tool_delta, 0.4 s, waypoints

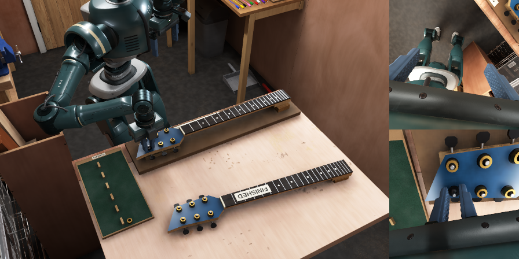R -159 1006 892, 0 100 1, 81 0 59, 18. L -104 791 1193, 0 100 0, -55 0 -83, 110. Base. Camera 2036, 0 72 70, 100 0 0

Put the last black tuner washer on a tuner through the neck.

R500500503500500500510 B500500500
